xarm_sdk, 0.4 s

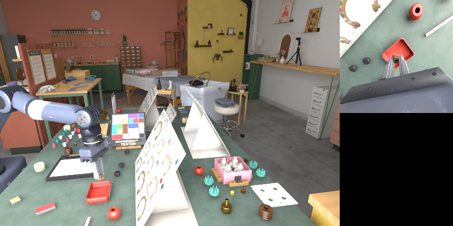R 654 -258 89, 5 -9 -99, -37 -93 6, 17. Base. Camera 846 -967 547, 11 94 -31, 99 -12 -3
arm.set_servo_cartesian([653.9, -258.3, 89.3, 176.3, -4.5, -21.6])
arm.set_gripper_position(129)
base.move(0.0, 0.0, 0.0)

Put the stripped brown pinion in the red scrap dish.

arm.set_servo_cartesian([645.1, -259.4, 57.1, 176.3, -4.5, -21.6])
arm.set_gripper_position(0)
